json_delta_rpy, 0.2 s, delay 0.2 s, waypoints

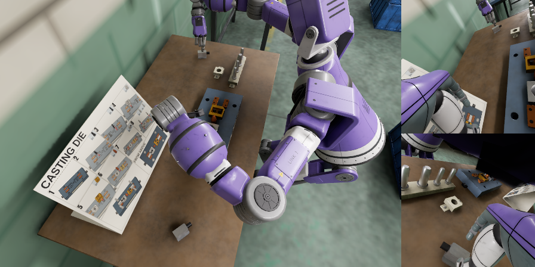R 572 -299 64, 0 1 -100, -39 92 1, 22, tips 15 21 124, 15 73 125, 6 43 74, -10 40 66. L 492 281 153, 0 0 -100, -65 76 0, 21, tips 15 -22 124, 15 -72 125, 6 -44 74, -10 -40 66. Base. Camera 240 689 792, 19 -53 -82, -95 -32 -2

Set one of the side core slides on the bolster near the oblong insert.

{"right": {"position": {"x": -0.4, "y": 1.1, "z": -8.3}, "rotation": {"roll": -0.3, "pitch": -0.2, "yaw": -0.7}, "thumb": {"thumb_x": 0.1, "thumb_y": 0.3, "thumb_z": 0.0}, "index": {"index_x": 0.8, "index_y": -1.2, "index_z": 0.0}, "middle": {"middle_x": -0.1, "middle_y": -0.3, "middle_z": -1.2}, "ring": {"ring_x": 0.0, "ring_y": 0.0, "ring_z": 0.1}}, "left": {"position": {"x": -0.4, "y": 0.2, "z": -0.2}, "rotation": {"roll": 0.1, "pitch": 0.0, "yaw": -0.9}, "thumb": {"thumb_x": 0.3, "thumb_y": 0.7, "thumb_z": 0.4}, "index": {"index_x": 0.3, "index_y": -0.4, "index_z": 0.4}, "middle": {"middle_x": 0.2, "middle_y": -0.2, "middle_z": -0.8}, "ring": {"ring_x": 0.0, "ring_y": 0.0, "ring_z": 0.3}}, "base": {"forward": 0.1, "left": 0.0, "turn_left": 0.0}}
